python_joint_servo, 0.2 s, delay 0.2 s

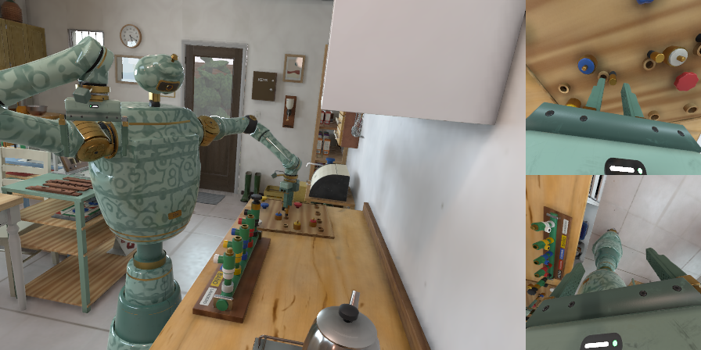R joints 151 75 -102 127 -115 153 -156, 252 -331 442, 0 0 -100, -50 -87 0, 110. L joints 50 98 -80 95 112 -67 -166, 273 599 76, 0 0 -100, 1 100 0, 30. Torso joints 446. Base. Camera 999 -735 619, -53 80 -26, 82 57 8
right.servo_j([2.627, 1.316, -1.789, 2.214, -2.005, 2.672, -2.721])
right.gripper.move(0.110)
left.servo_j([0.876, 1.704, -1.399, 1.650, 1.946, -1.170, -2.896])
left.gripper.move(0.030)
torso.move(0.446)
base.move(0.000, 0.000, 0.000)

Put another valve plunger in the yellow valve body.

left.servo_j([0.876, 1.701, -1.397, 1.651, 1.943, -1.170, -2.890])
